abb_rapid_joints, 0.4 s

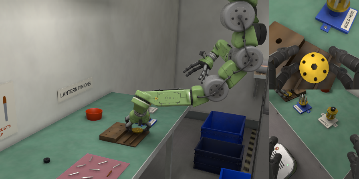R joints 66 -60 89 70 107 -147 45, 321 -317 1017, 52 52 -68, 76 -64 8, 126, tips 18 -74 147, 18 74 147, -18 74 147, -18 -74 147. L joints 15 -20 48 56 67 -92 33, 497 148 834, 30 -57 -77, -88 -47 0, 53, tips 18 34 147, 18 -35 147, -18 -35 147, -18 36 147. Torso joints 800. Base. Camera 4 1413 1407, 36 -89 -27, -92 -38 2
T_ROB_R: MoveAbsJ [66.3,-60.3,89.4,70.4,107.1,-147.1,45.1], vmax, fine, tool0;
T_ROB_R: g_MoveTo 126.1;
T_ROB_R: Set_thumb [18.4,-73.8,146.7];
T_ROB_R: Set_index [18.4,73.6,146.7];
T_ROB_R: Set_middle [-18.4,73.6,146.7];
T_ROB_R: Set_ring [-18.4,-73.6,146.7];
T_ROB_L: MoveAbsJ [15.2,-20.1,48.3,55.5,67.3,-91.9,33.4], vmax, fine, tool0;
T_ROB_L: g_MoveTo 52.9;
T_ROB_L: Set_thumb [18.4,33.8,146.9];
T_ROB_L: Set_index [18.4,-35.1,146.6];
T_ROB_L: Set_middle [-18.4,-34.9,146.9];
T_ROB_L: Set_ring [-18.4,35.9,146.8];
Set_torso [800.1];
Set_base [0.0,0.0,0.0];

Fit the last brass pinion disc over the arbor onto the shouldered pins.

T_ROB_L: MoveAbsJ [15.1,-20.4,48.8,55.8,67.3,-92.2,33.9], vmax, fine, tool0;
T_ROB_L: g_MoveTo 28.8;
T_ROB_L: Set_thumb [18.4,23.2,144.4];
T_ROB_L: Set_index [18.4,-19.1,143.5];
T_ROB_L: Set_middle [-18.4,-18.5,143.3];
T_ROB_L: Set_ring [-18.4,19.0,143.3];
